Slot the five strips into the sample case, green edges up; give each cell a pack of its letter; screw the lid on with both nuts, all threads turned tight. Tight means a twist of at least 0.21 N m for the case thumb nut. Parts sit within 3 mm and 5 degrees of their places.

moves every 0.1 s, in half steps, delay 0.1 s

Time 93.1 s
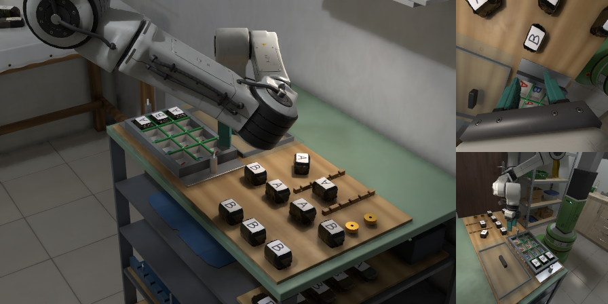C532 R501699584500600500456500410049e513640502

R529502477500538500500
R528504479500538500500
R528506479500540500500
R529508478500540500500
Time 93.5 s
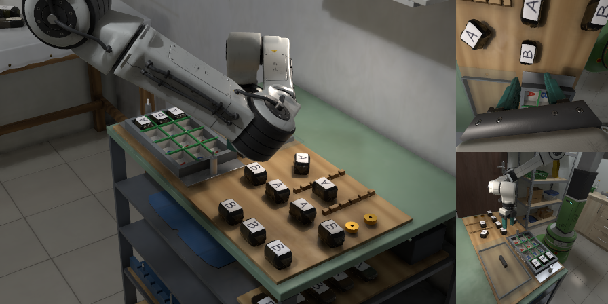C532 R507700579500600500432500426049e511642496

R530514476500538500500
R530520476500536500500
R526530480500528500500e482522482
R518536487500516500500
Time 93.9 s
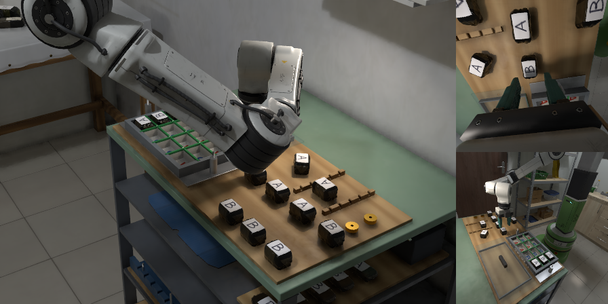C532 R514703574500600500415500447049e509645491

R507526492500508500500
R503510496499502498500
hold
hold
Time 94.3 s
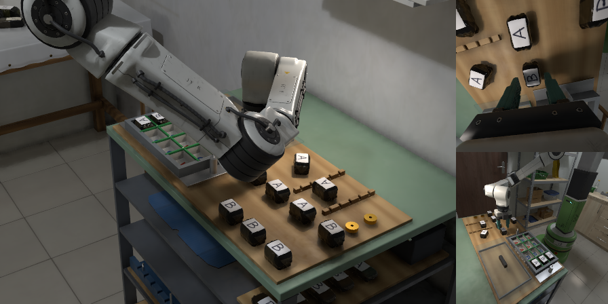C532 R515708572500600500412500452049e506648490

R500498500
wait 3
R499510498
R501522497
R502526499
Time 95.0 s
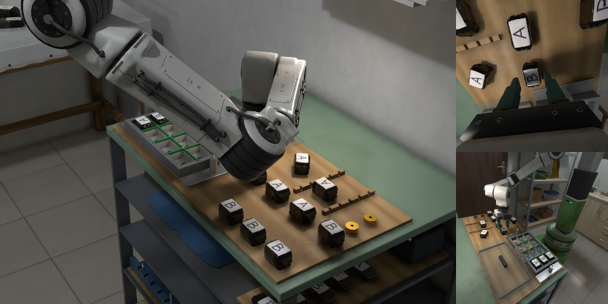C532 R515708572500600500413500452049e506648490

R502522499
R500514500
hold
hold
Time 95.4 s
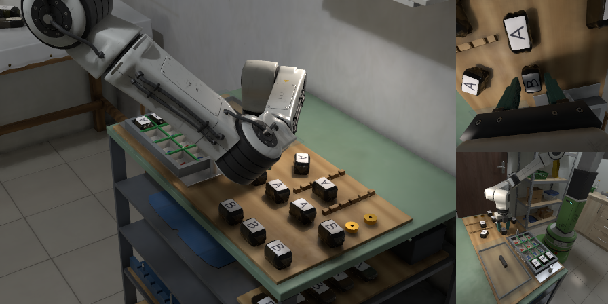C532 R516713572500600500413500452049e505649490

R500498500500500500486
hold
hold
hold
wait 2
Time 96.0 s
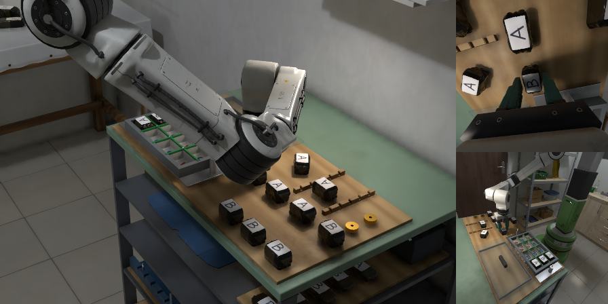C532 R516713572500600500413500452038e505649490

R500500500500500500497
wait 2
R498476501
R496452502500496500500
R492440506500484500500
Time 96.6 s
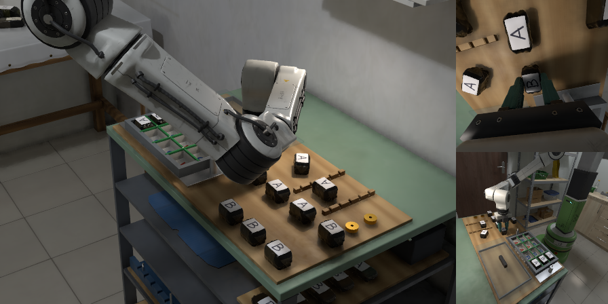C532 R516712572500600500413500452036e505649490

R486444512500472500500
R483456515500464500500
R481470516500462500500
R481480516500460500500
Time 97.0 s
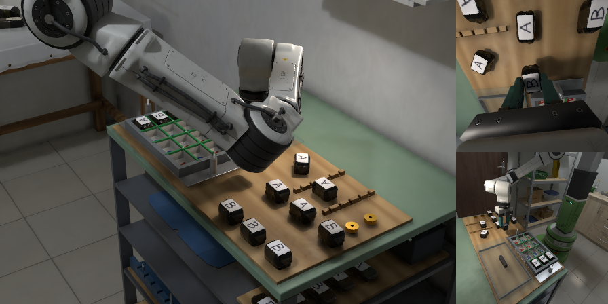C532 R513700574500600500422500437036e510643492

R481482516500460500500
R481484516500460500500
R480486519501462502500
R480488519500462500500
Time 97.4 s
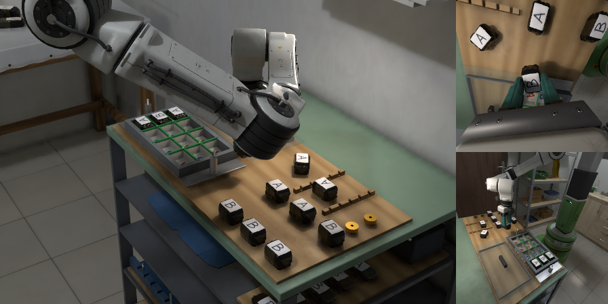C532 R509697578500600500444500417036e513639495

R479490520500462500500
R479492520500460500500
R479492520500460500500
R476494519500462500500
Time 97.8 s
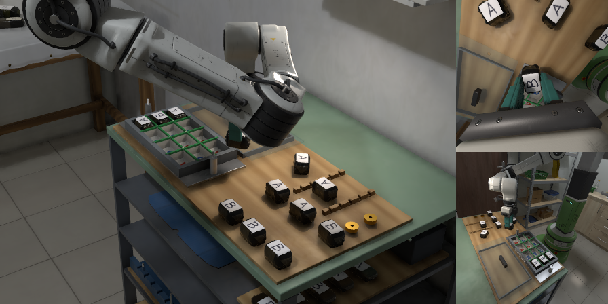C532 R505695582500600500469500405036e515636500

R476494519500462500500
R479494520500462500500
R479496520500462500500
R479496520500460500500
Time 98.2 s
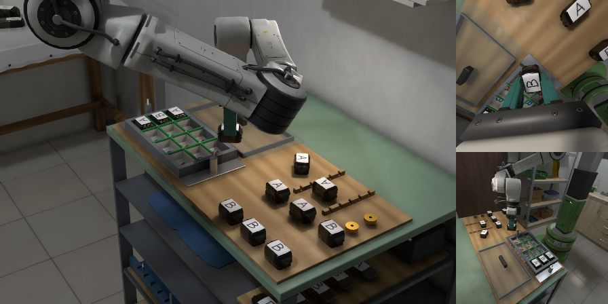C532 R500693586500600500497500400036e516633505

R479496520500460500500
R477498521501462502500e497496526
R477498521501462502500e497496526
R477498521500462500500e498492528
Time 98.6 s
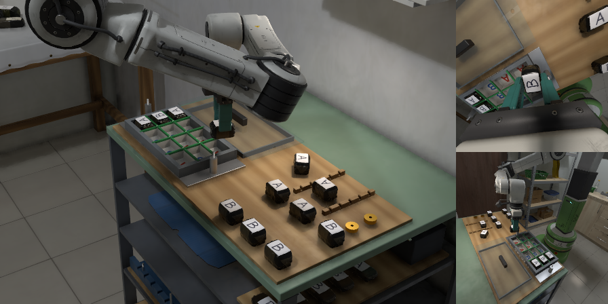C532 R496693591500600500526500403036e517631511

R479498520500462500500
R479498520500460500500
R479500517500464500500
R486500512500478500500
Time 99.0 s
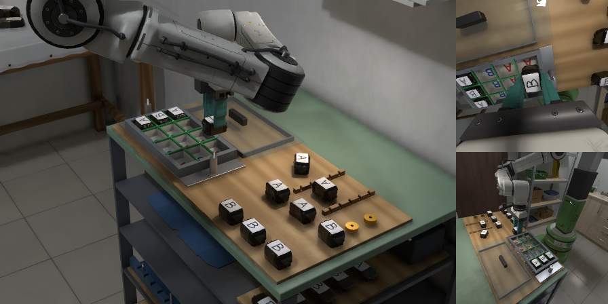C532 R491693595500600500552500415036e517629517

hold
R500498500500498500500
hold
hold
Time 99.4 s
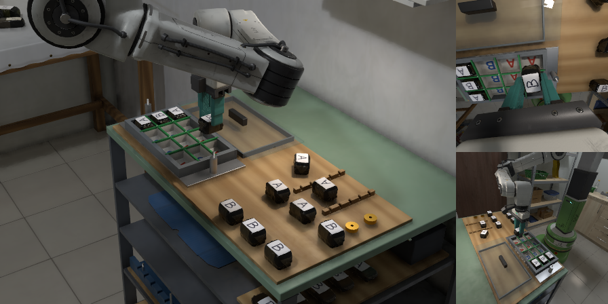C532 R489693597500600500561500420036e517628519

R490500507500484500500
R481500516500468500500
R477498521500462500500
R479498520502462499500
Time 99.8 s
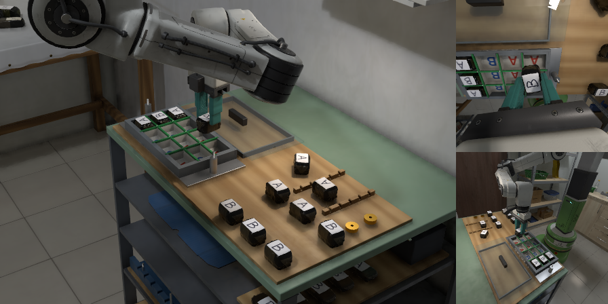C532 R487693598500600500569500428036e516627521

R477498521502460499500
R477500521500460500500
R477500521500462500500
R479500520500462500500
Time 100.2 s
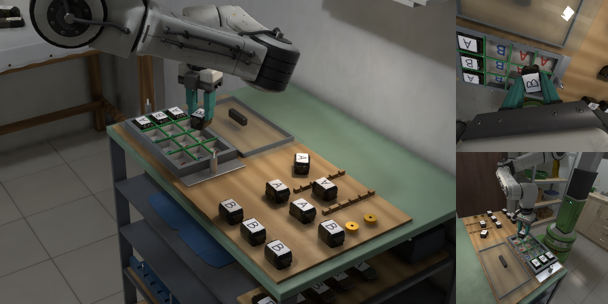C532 R483693603500600500587500451036e516625527

R479498520500462500500
R479498520500460500500
R476500519501460502500
R479502520500462500500
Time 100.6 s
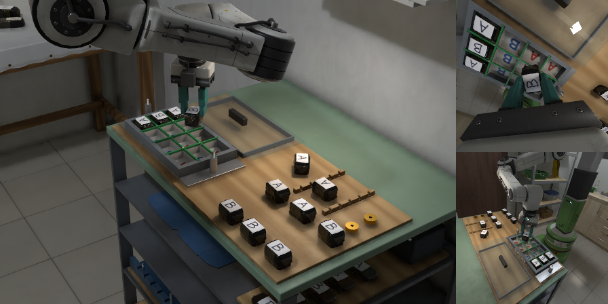C532 R478693607500600500597500477036e514622533

R479502520500462500500
R477502521500462500500e487500527
R476504519500462500500
R476504519500460500500
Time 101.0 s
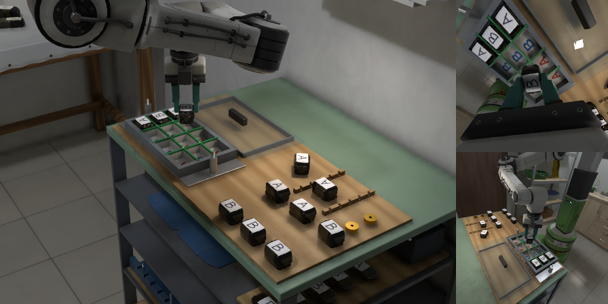C532 R474693611500600500600500505036e512621539

R479506520500460500500
R479510520500462500500
R477514521500462500500
R477520521501462502500
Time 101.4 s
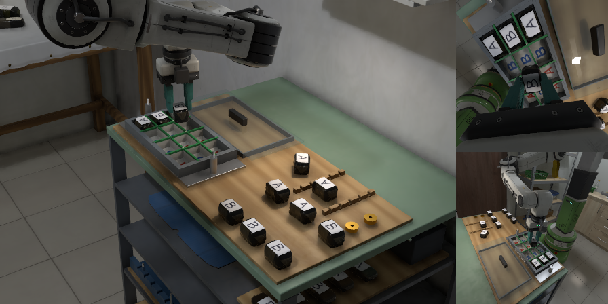C532 R469695615500600500594500533036e509621545

R480534519501470502500
R487542513502482499500
R492528506502492499500
R496510502
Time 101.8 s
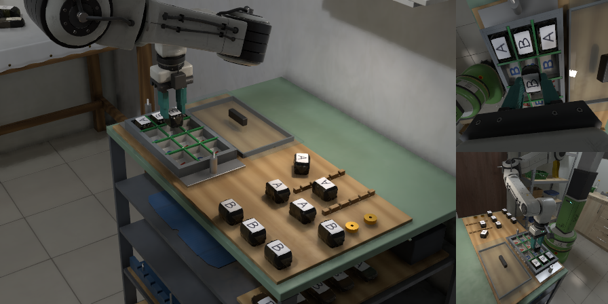C532 R465702619500600500585500553036e505623550

R500500500500500500500
hold
hold
hold
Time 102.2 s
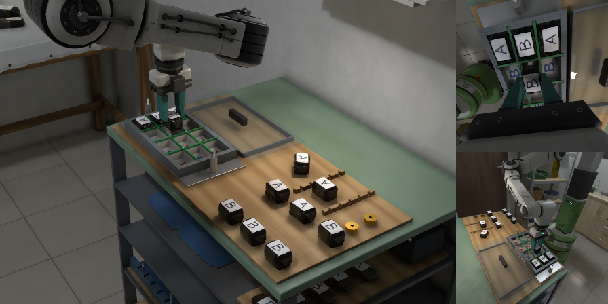C532 R465703619500600500584500554036e504623550

R497506499
R497514499
R497520499
R500522500
R500524500
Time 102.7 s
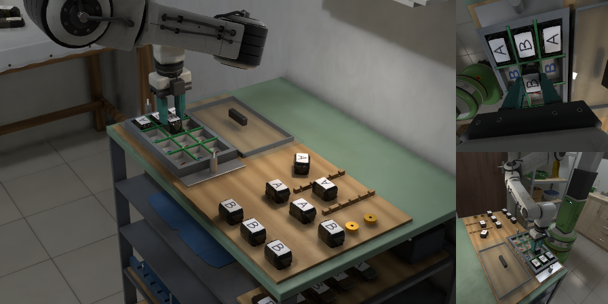C532 R464706619500600500584500554036e503625550

R500524500
R500518500
R500510500500500500503
R500504500
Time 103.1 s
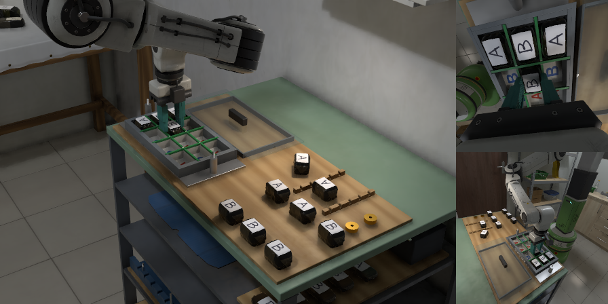C532 R464711619500600500584500554036e502627550

hold
hold
hold
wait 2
R501476497
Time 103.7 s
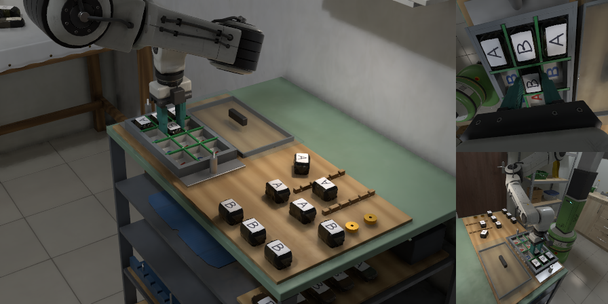C532 R464711620500600500584500554039e502627550

R504452494500504500510
R510446479500516500500
R515456463500528500500
R518470460500534500500e527500460
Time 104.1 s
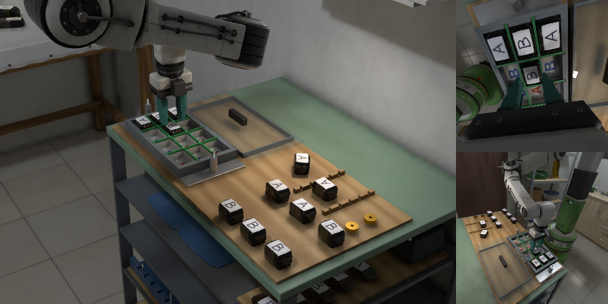C532 R465704618500600500587500550039e505624548

R515482463500538500500
R514492466498540501500
R514496466498538501500
R516496465500538500500
